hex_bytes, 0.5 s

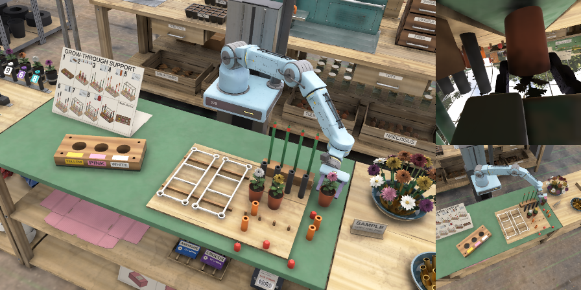R 424 993 1013, -44 50 -74, 86 0 -51, 57. Base. Camera 1064, 3 63 78, 100 -5 0

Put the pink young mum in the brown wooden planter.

7757FC7AF8008008003FF800800800
